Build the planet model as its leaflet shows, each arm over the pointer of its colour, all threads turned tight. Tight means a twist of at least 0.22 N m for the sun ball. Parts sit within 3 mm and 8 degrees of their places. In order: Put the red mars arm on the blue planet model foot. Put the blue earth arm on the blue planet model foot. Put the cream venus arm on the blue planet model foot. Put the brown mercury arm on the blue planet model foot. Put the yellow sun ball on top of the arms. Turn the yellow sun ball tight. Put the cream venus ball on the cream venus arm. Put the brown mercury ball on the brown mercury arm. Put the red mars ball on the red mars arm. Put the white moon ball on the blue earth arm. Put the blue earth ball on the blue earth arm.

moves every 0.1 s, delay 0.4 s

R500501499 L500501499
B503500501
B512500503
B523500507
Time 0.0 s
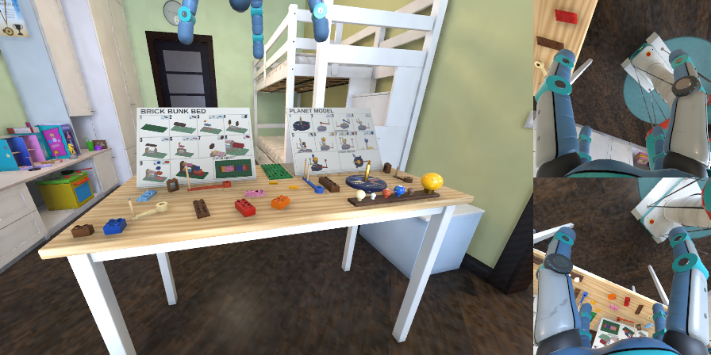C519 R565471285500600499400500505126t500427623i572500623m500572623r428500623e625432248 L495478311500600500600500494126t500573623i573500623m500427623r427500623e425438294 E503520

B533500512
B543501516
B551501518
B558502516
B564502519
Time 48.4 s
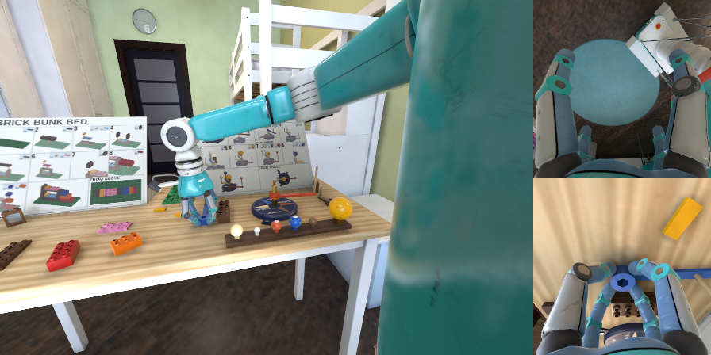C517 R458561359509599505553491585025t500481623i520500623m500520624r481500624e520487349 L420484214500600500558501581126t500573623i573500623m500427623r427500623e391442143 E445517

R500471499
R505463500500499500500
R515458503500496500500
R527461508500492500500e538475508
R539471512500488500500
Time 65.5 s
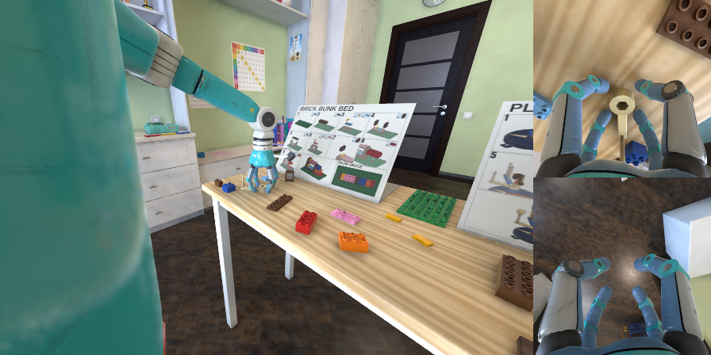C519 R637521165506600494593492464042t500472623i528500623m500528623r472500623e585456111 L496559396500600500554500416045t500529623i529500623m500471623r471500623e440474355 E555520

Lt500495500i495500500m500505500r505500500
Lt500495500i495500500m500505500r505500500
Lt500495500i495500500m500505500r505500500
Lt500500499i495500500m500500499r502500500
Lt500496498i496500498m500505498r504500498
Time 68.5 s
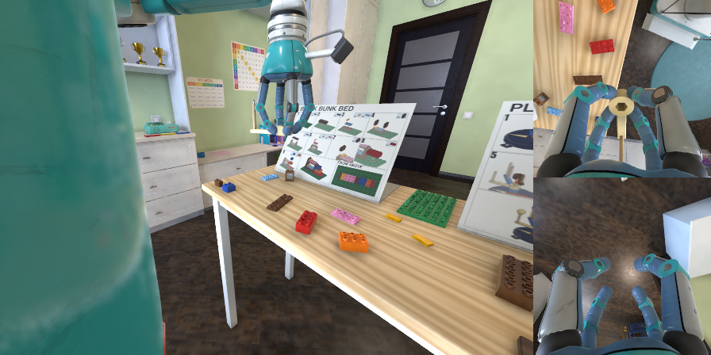C519 R637521165506600494593492464042t500472623i528500623m500528623r472500623e585456111 L508504333500600500513501401023t500517623i518500622m500480623r481500622e436450351 E555520

L508474455499509500500
L506478463499507500500
L504483474499505500500
L501490485
L500496493500501499500
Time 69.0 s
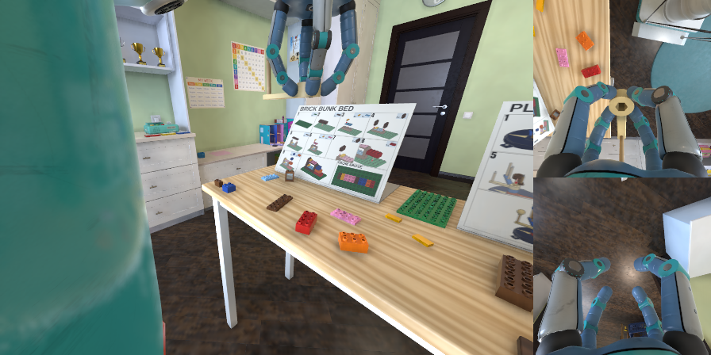C519 R637521165506600494593492463042t500472623i528500623m500528623r472500623e585456111 L512489308500600500495500400023t500517623i518500622m500480623r481500622e455443350 E555520

hold
hold
L498499500
R498498498 B504500496
B516500483
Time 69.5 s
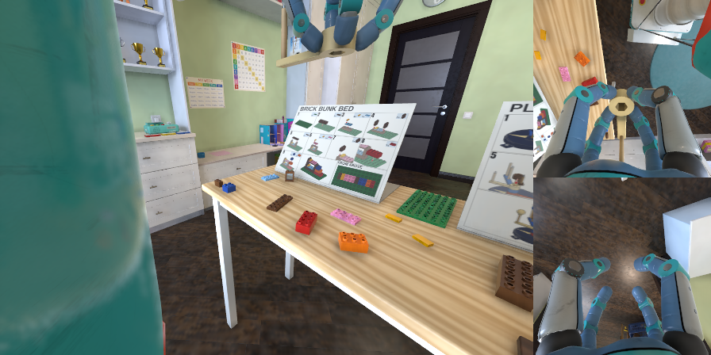C519 R637521165506600494593492464042t500472623i528500623m500528623r472500623e585456111 L514484298500600500489500401023t500517623i518500622m500480623r481500622e462440348 E555520

R500500499 L501499500 B531499462
B543497445
R499499498 L501499499 B551494442
B549491455
B540489476
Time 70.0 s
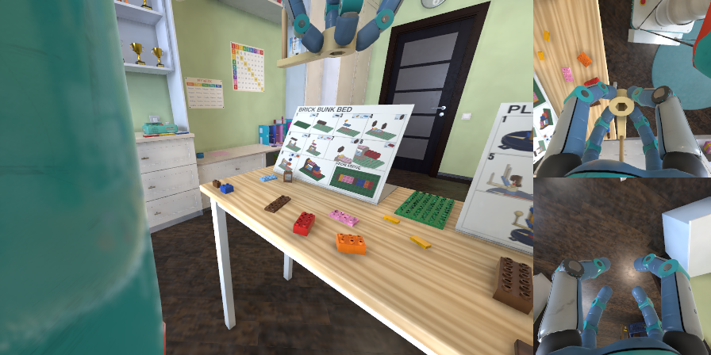C519 R637520165506600494593492463042t500472623i528500623m500528623r472500623e585456110 L514484298501600500489500401023t500517623i518500622m500480623r481500622e466440350 E555520

R502499503 L501499502 B525488499
L505501505
R502500502
hold
hold
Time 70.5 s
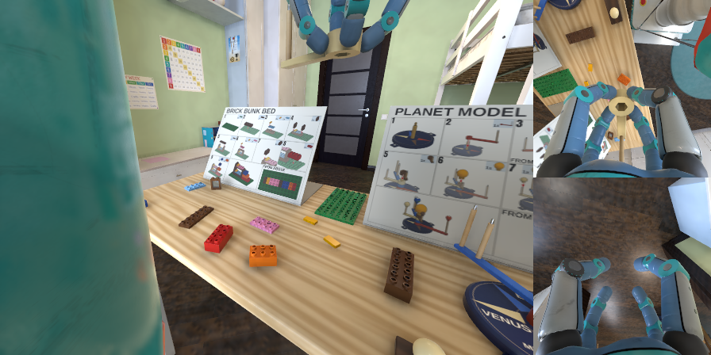C519 R639520165507600494593492463042t500472623i528500623m500528623r472500623e590458114 L516483299501600500489500401023t500517623i518500622m500480623r481500622e467441351 E555520

L502500501
hold
hold
hold
hold
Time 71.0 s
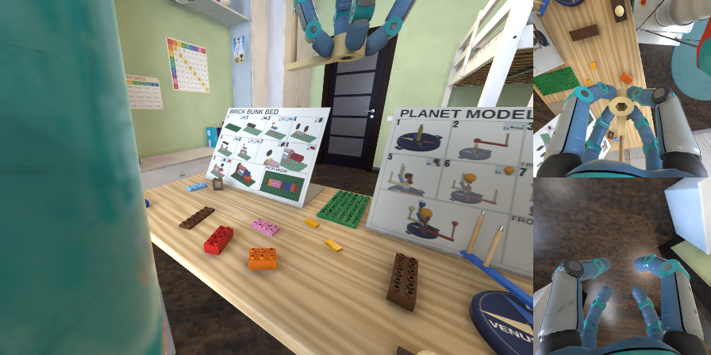C519 R640521166506600494593492463042t500472623i528500623m500528623r472500623e590458115 L517484300500600500489500401023t500517623i518500622m500480623r481500622e465441350 E555520

hold
B500500501 E495501
E476505
Li482499491m499520490r519499490 E445512
R501499501 Li482499491m499520490r519499490 E411519
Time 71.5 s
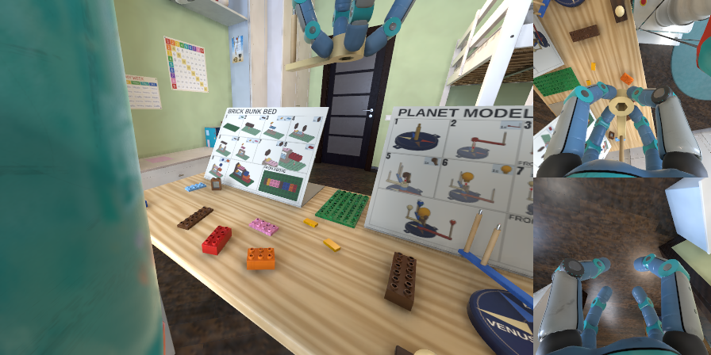C519 R640521166506600494593492464042t500472623i528500623m500528623r472500623e590458114 L517484300500600500489500401023t500517623i518500622m500480623r481500622e465441350 E555520

Li482499491m499520490r519499490 E383524
R499498500 Li482499491m499520490r519499490 E367527
L498498498i482499491m499520490r519499490 E365527
Li482499491m499520490r519499490 E378525
Li482499491m499520490r519499490 E405520
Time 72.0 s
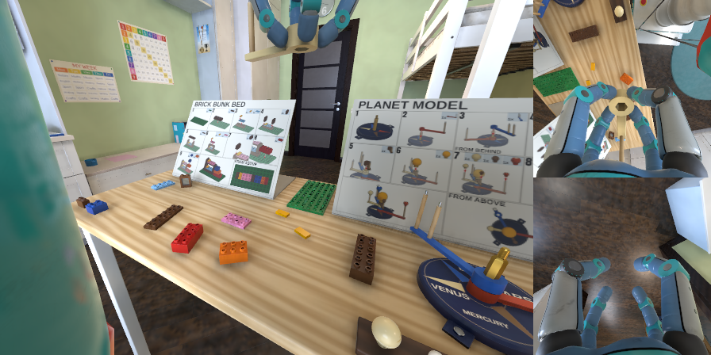C522 R650520204507600495599492488042t500472623i528500623m500528623r472500623e615457141 L497483303500600500514500401023t500517623i518500622m500480623r481500622e435440338 E541523

Li482499491m499520490r519499490 E441512
Lt500487494i482499491m499520490r519499490
Li482499491m499520490r519499490
Li482499491m499520490r519499490
Li482498490m499520490r519499490
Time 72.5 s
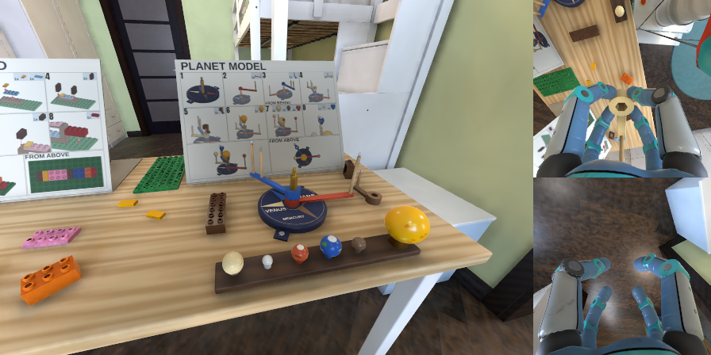C530 R633516301509600501586492550042t500472623i528500623m500528623r472500623e643454230 L451479287500600500571500429023t500517623i518500622m500480623r481500622e380437278 E504530

R501499498 L500499500i482498490m499520490r519498490
L500499500i482498491m499520490r519498490
L501499500i482498491m499520490r519498490
L505503503500499500500i482498491m499520490r519498490
L510508508500498500500i482498491m499520490r519498490
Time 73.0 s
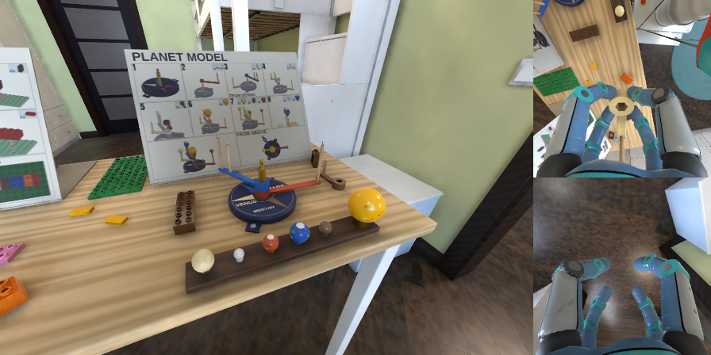C530 R628516310509600502583492556042t500472623i528500623m500528623r472500623e642453239 L448479284500600500575500434023t500517623i518500622m500480623r481500622e377436270 E500531

L519516515500497500500i482498491m499520490r519498490
L527524522500496500500i482498491m499520490r519498490
L532528526500495500500i482498491m499520490r519498490
L534529528500495500500i482498491m499520490r519498490
L533529528501495501500i482498491m499520490r519498490
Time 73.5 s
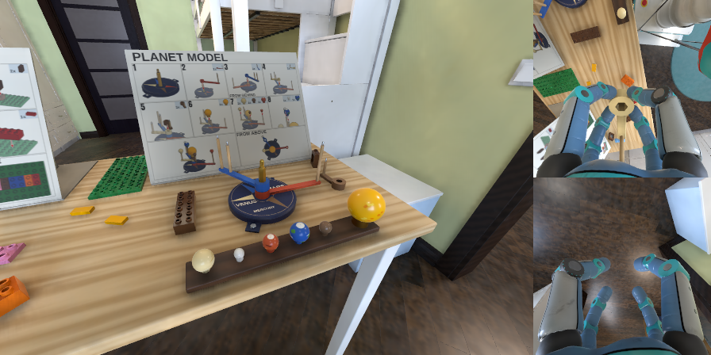C530 R628516310509600502583492556042t500472623i528500623m500528623r472500623e642453239 L451482287500600500577500436023t500517623i518500622m500480623r481500622e381438275 E500531

L533529527501494500500i482498491m499520490r519498490
L533529527500494500500i482498491m499520490r519498490e536514519
L534529528500495500500i482498491m499520490r519498490
L533528528501495500500i482498491m499520490r519498490
L533529527501495500500i482498491m498520490r519498490
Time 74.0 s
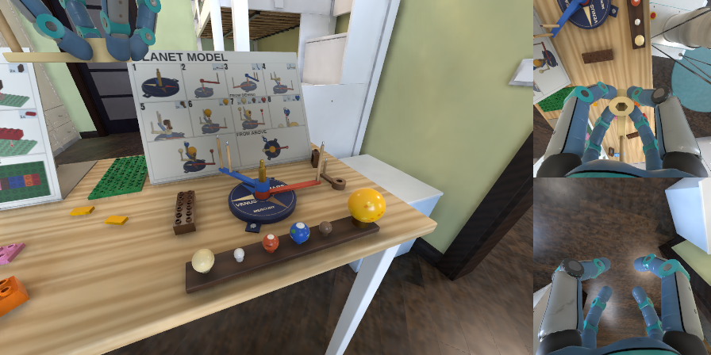C530 R628516310509600502583492556042t500472623i528500623m500528623r472500623e642453239 L468498302499600500582500443023t500517623i518500622m500480623r481500622e399447290 E500531

L532528527501495500500i482498491m498520490r519498490
L531526525501495500500i482498491m498520490r519498490
L524520520501496500500i482498491m498520490r519498490
L515513513501497500500i482498491m498520490r519498490
L508505506i482498491m498520490r519498490
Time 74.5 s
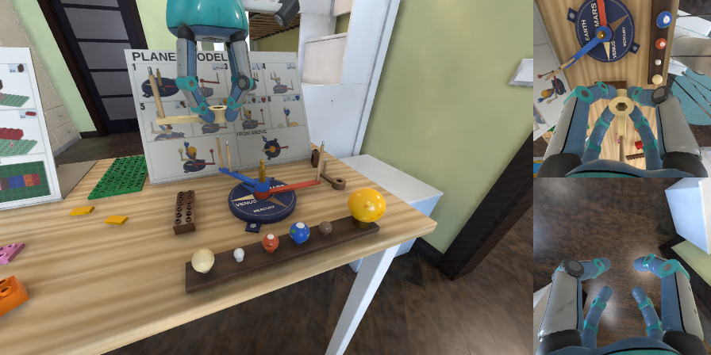C530 R628516310509600502583492556042t500472623i528500623m500528623r472500623e642453239 L487514317499600499588500452023t500517623i518500622m500480623r481500622e420456298 E500531

Li482498491m498520490r519498490
Li482498491m498520490r519498490
R500498499 L500498499i482498491m498520490r519498490
Li482498491m498520490r519498490
Li482498491m498520490r519498490
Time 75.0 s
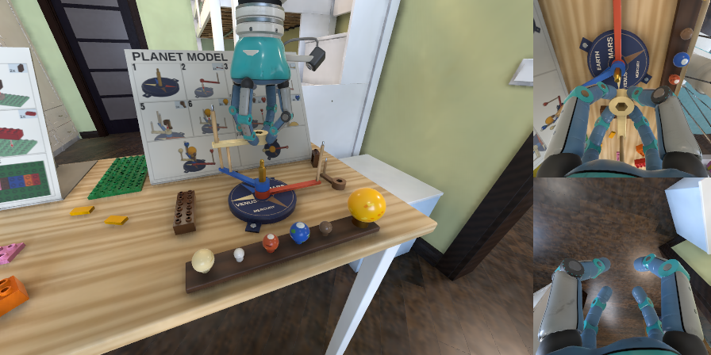C530 R628516310509600502583492556042t500472623i528500623m500528623r472500623e642453239 L496523326499600499590501457023t500517623i518500622m500480623r481500622e430461299 E500531

Li482498491m498520490r519498490
L500498500i482498491m498520490r519498490
Li482498491m498520490r519498490
Li482498491m498520490r519498490
Li482498491m498520490r519498490
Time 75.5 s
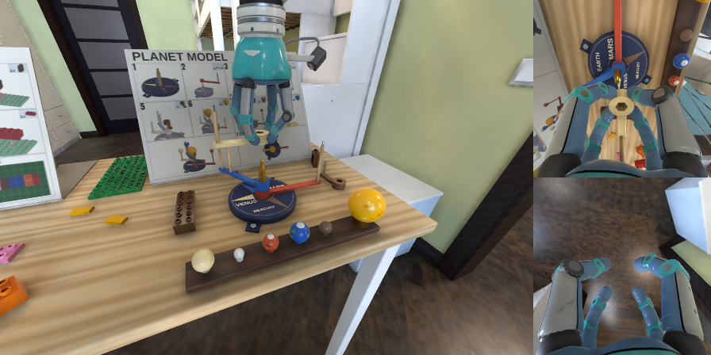C530 R628516310509600502583492556042t500472623i528500623m500528623r472500623e642453239 L496523326499600500590501457023t500517623i518500622m500480623r481500622e430461299 E500531

Li482498491m498520490r519498490
L500502500i482498491m498520490r519498490
R500499499 L501508502i482498491m498520490r519498490
L501514503499500499500i482498491m498520490r519498490
L501516503i482498491m498520490r519498490
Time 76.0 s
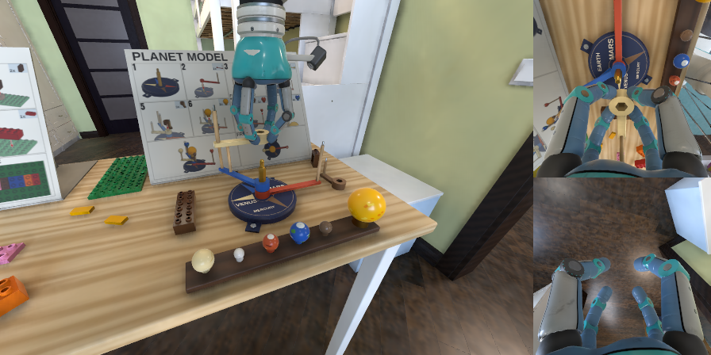C530 R628516310509600502583492556042t500472623i528500623m500528623r472500623e642453239 L496522326499600500590501457023t500517623i518500622m500480623r481500622e430461299 E500531

L501516502500499500500i482498491m498520490r519498490
L500513501501499500500i482498491m498520490r519498490
L500512499i482498491m498520490r519498490
L500511499i482498491m498520490r519498490
L500512499i482498491m498520490r519498490
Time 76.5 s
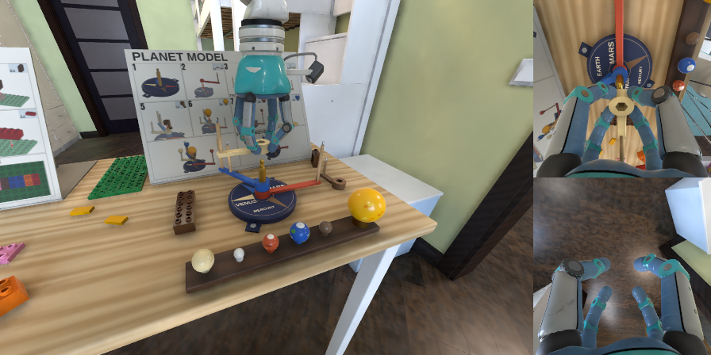C530 R628516310509600502583492556042t500472623i528500623m500528623r472500623e642453239 L497529327500600499590500457023t500517623i518500622m500480623r481500622e432466299 E500531

L500513499i482498491m498520490r519498490
L500514499i482498491m498520490r519498490
L500514499i482498491m498520490r519498490
L500511499500499500500i482498491m498520490r519498490
L500508499i482498491m498520490r519498490
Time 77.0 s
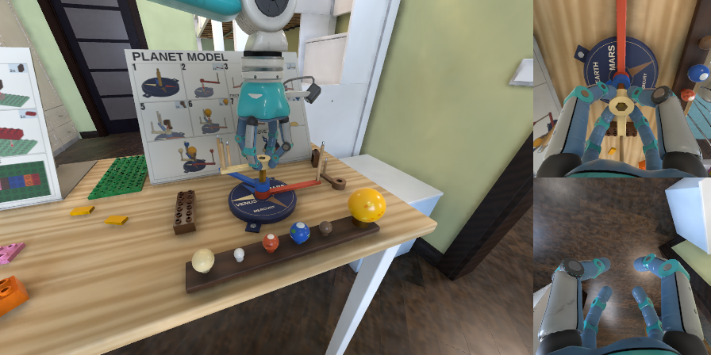C530 R628516310509600502583492556042t500472623i528500623m500528623r472500623e642453239 L497537328500600499591500458023t500517623i518500622m500480623r481500622e432470299 E500531

L500504499500499500500i482498491m498520490r519498490
Li482498491m498520490r519498490
L500500499i482498491m498520490r519498490
Li482498491m498520490r519498490
Li482498491m498520490r519498490
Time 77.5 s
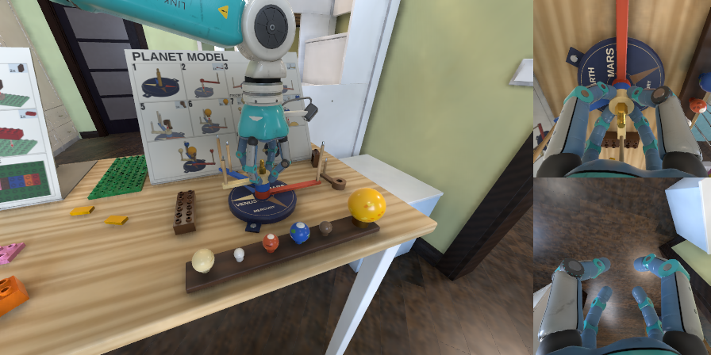C530 R628516310509600502583492556042t500472623i528500623m500528623r472500623e642453239 L497543328500600499591500459023t500517623i518500622m500480623r481500622e433473299 E500531

R497499500 Lt500493496i490499495m499512495r511499495
R490500503500498501500 Lt500499500i499500500m500501500r501500500
R479502507500496501500 Lt500501500i501500500m500499500r499500500
R466505511500493502500 Lt500503500i502500500m500498500r498500500
R456506515499492502500 L500498499t500504500i503500500m500497500r497500500
R451506516499491502500 L500491499t500508500i507500500m500493500r493500500
R451507516500491503500 L500480500t500507500i508500500m500493500
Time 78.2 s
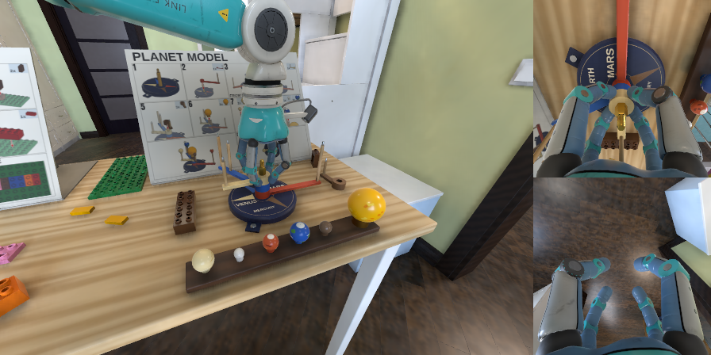C530 R625517311508600502582493557042t500472623i528500623m500528623r472500623e642455242 L497543328500600499591500459025t500518623i519500623m500479623r480500623e433473299 E500531

R451507516500491503500 L500468499t500505500i505500500m500496500
R451506516499490503500e482512535 L497460496m500499500
R451507516499490502500e479510534 L489455491
R451507516500491502500 L480456484
R450507516500491503500 L472462476
